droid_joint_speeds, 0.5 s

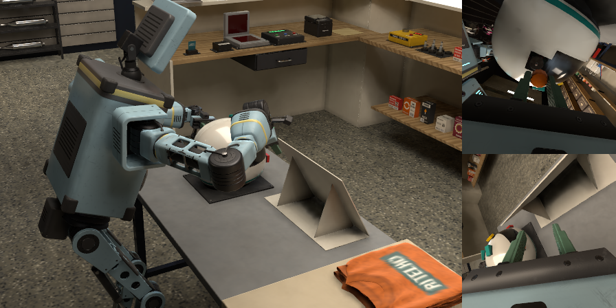R joints 109 73 -73 124 -101 65 78, 508 -289 332, 57 28 -77, -26 -83 -49, 50. L joints 63 39 -33 51 -41 96 91, 535 287 169, -3 -100 0, 98 -3 -18, 30. Torso joints 437. Base. Camera -471 -1832 1139, 42 80 -42, 89 -46 0

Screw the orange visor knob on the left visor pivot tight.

[0.21, -0.22, -0.04, -0.16, -0.22, 0.46, -0.94, 0.54, 0.00, 0.00, 0.00, 0.00, 0.00, 0.00, 0.00, 0.84, 0.000, 0.000, 0.000, 0.000]
